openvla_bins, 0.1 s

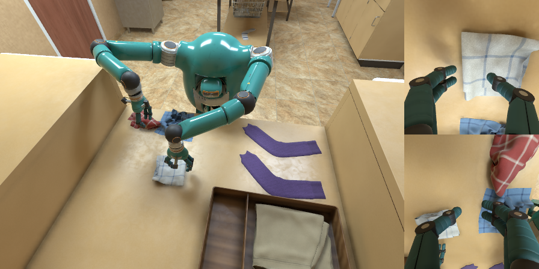R -274 -66 1017, 5 64 77, 21 -76 62, 36, tips 0 -27 146, 12 26 147, -12 26 147. L -101 148 967, 1 64 77, -99 -7 8, 55, tips 0 37 146, 12 -35 147, -12 -36 147. Base. Camera 878, -5 -64 -77

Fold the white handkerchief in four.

128 128 128 128 128 128 73 128 128 128 128 128 128 128 128 128 128 130 130 128 128 128 112 128 128 128 128 128 128 128 128 128 128 128 128
